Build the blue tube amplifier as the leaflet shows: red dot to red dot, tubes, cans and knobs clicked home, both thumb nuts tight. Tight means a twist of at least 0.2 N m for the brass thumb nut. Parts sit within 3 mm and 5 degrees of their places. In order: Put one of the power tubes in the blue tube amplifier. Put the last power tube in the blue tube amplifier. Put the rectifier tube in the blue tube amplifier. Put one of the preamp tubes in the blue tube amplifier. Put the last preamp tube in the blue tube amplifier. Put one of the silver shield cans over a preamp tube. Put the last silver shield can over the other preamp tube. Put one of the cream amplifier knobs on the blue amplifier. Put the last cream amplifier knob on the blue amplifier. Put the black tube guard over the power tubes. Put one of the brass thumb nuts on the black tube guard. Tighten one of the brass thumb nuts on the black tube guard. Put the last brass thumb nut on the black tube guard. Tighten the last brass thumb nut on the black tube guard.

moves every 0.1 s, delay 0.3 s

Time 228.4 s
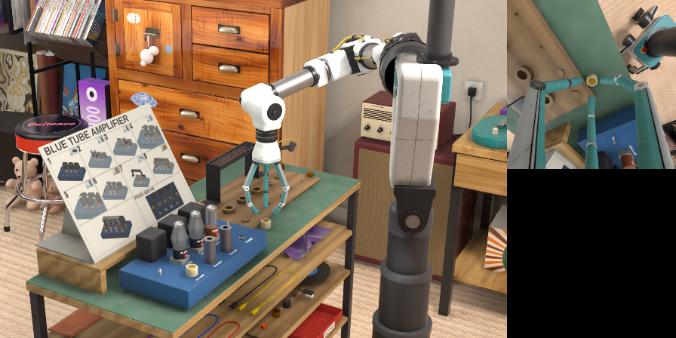C521 R512731770500600500498500400042t500473700i523513700m476514700e579635822

R501526498e496506498
R501525498
R501517499500500500500
hold
hold
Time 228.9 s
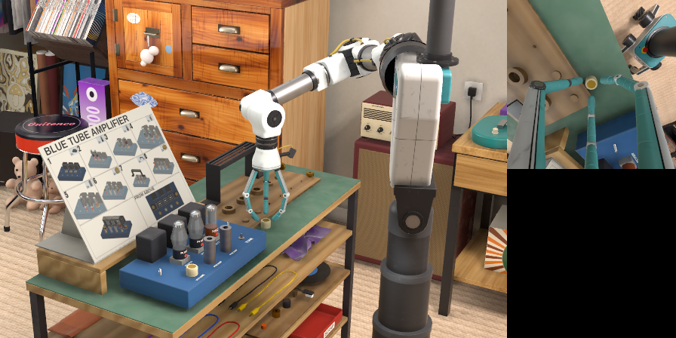C521 R512738770500600500498500400042t500473700i523513700m476514700e578637822

R501500499
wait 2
Rt500505500i496498500m505497500
hold
Rt500505500i496498500m505497500
Rt500505500i496498500m505497500
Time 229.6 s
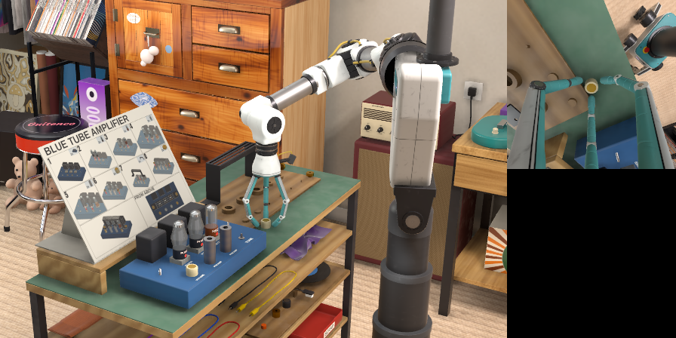C521 R512740770500600500498500400042t500473700i523513700m476514700e578637821

Rt500505500i496498500m505497500
Rt500505500i496498500m505497500
Rt500501500i496497500m501500500
Rt500507498i491495497m509495497
Rt500514495i483490493m518489492
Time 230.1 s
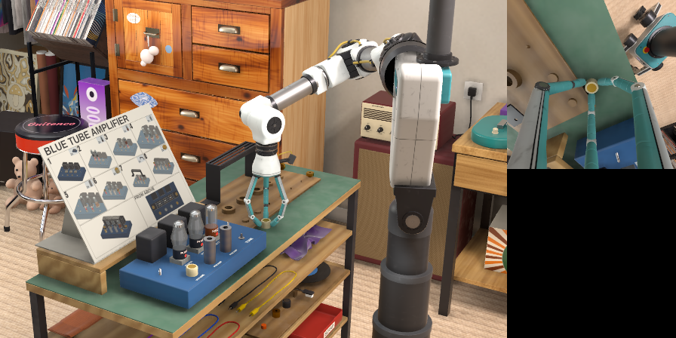C521 R512740770500600500498500400026t500481700i518510700m484509700e578637821

Rt500517494i479488491m523487490
Rt500513496i484490494m518490493
hold
Rt500512496
Ri483490493
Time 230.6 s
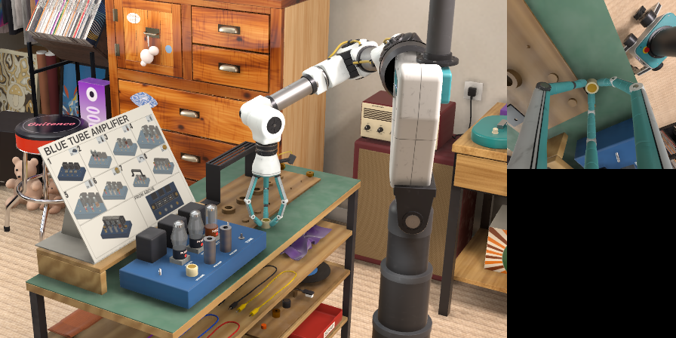C521 R512740770500600500498500400022t500483699i516509699m485508699e578637821

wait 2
R501487499
R499475495
R493465479
R487463459499499500500
R479465440
R476468430
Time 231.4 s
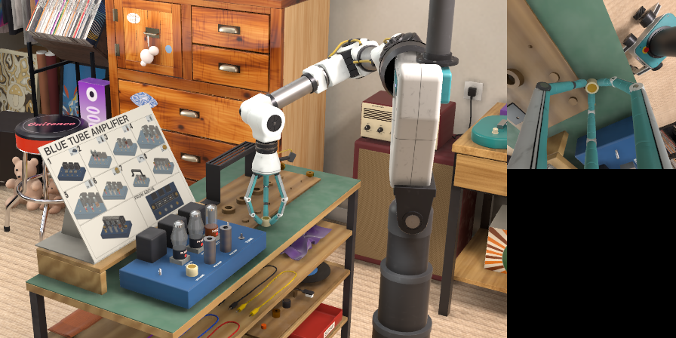C521 R512736769500600500498500400022t500483699i516509699m485508699e577636822

R474469425e439518474
R475469425
R476470427
R478474432499500501500
R484487449
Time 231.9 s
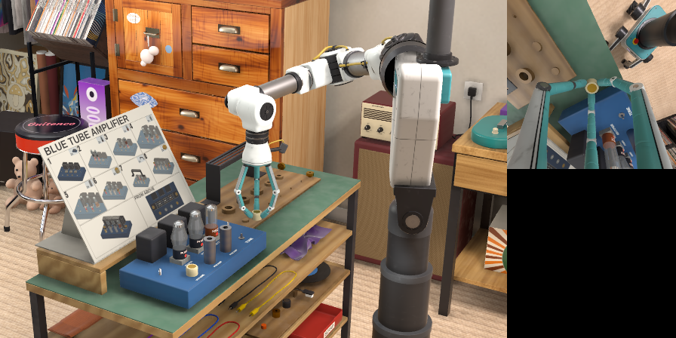C521 R504725749500600499499499400022t500483699i516509699m485508699e562642816

R490500468
R496506484
hold
hold
hold
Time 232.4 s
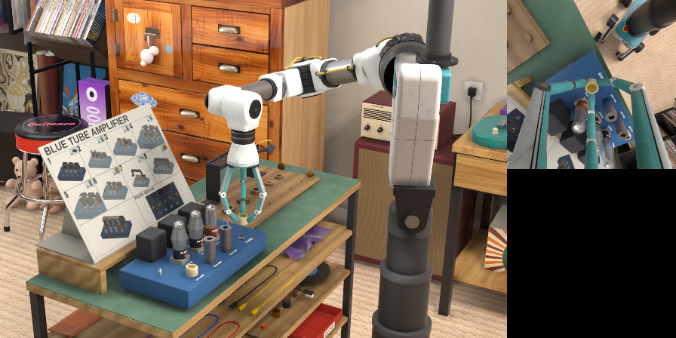C521 R496717724500600498499498400022t500483699i516509699m485508699e540648802

R501499499
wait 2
R501501499
R501503499501501500500
R500508499
R500511499
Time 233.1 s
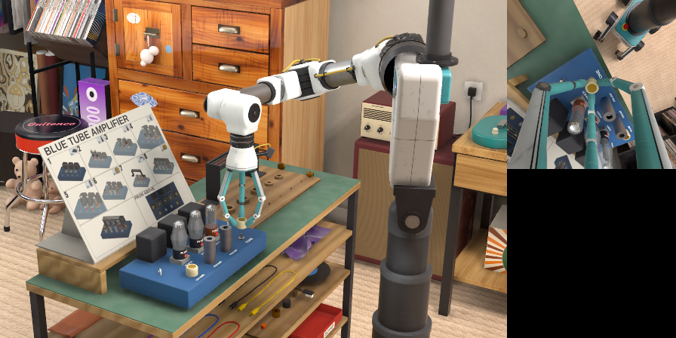C521 R496718723499600498499498400022t500483699i516509699m485508699e540648801

R501513499
R501512499500500501500
R501508499
hold
hold
